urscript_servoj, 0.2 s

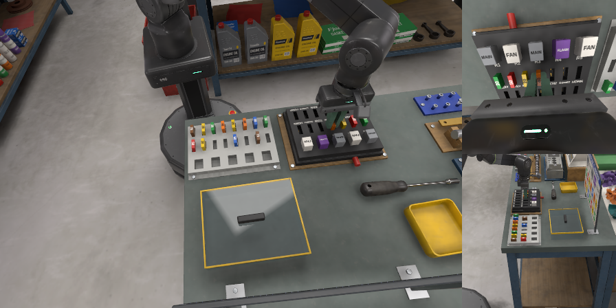R joints -42 57 57 0 66 49, 578 384 52, 0 0 -100, -12 -99 0, 8. Torso joints 471. Base. Camera 926 81 588, -52 3 -86, 21 97 -9
servoj([-0.7391, 1.0005, 1.0003, -0.0003, 1.1444, 0.8600])
rq_move(237)
set_torso([0.471])
set_base([0.000, 0.000, 0.0000])

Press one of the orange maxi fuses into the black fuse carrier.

servoj([-0.7387, 0.9996, 1.0064, -0.0025, 1.1335, 0.8678])
rq_move(212)
set_base([0.000, 0.000, 0.0001])
